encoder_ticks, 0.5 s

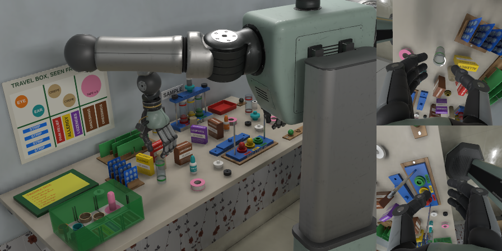R joints 96 33 -112 128 -67 -7 -10, 374 -108 1030, -1 9 -100, -98 -20 0, 34, tips 0 -27 145, 23 25 146, 0 25 147, -23 25 146. L joints 105 68 -123 126 -72 -4 0, 380 333 1033, -3 -2 -100, 82 57 -4, 49, tips 0 34 145, 23 -32 147, 0 -33 147, -23 -32 147. Torso joints 897. Base. Camera -949 741 1759, 84 -33 -42, -39 -92 -6
3135,2429,773,3504,1286,1965,1934,34,0,-27,145,23,25,146,0,25,147,-23,25,146,3245,2826,650,3483,1234,2002,2047,49,0,34,145,23,-32,147,0,-33,147,-23,-32,147,897,0,0,2048

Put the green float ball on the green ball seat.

3114,2551,692,3386,1321,1945,1692,34,0,-26,145,23,24,146,0,25,146,-23,24,146,3242,2826,648,3480,1238,1999,2044,49,0,35,145,23,-32,147,0,-32,147,-23,-32,147,899,0,0,2048
